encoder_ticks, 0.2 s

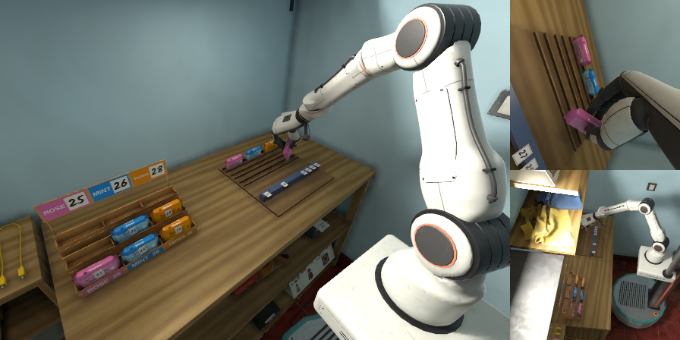R joints 19 31 100 -127 -16 78, 731 -211 960, 18 -44 -88, 85 52 -9, 18, tips 21 45 176, 33 84 178, 9 84 178, -14 61 79, -31 60 72. Torso joints 578. Base. Camera 56 459 1493, 65 -48 -59, -57 -82 4
2269,2401,3184,604,1865,2936,18,21,45,176,33,84,178,9,84,178,-14,61,79,-31,60,72,578,0,0,2048

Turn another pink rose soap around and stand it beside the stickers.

2293,2433,3107,558,1654,2831,3,22,53,174,32,80,177,9,81,176,-15,61,80,-31,60,72,578,0,0,2048
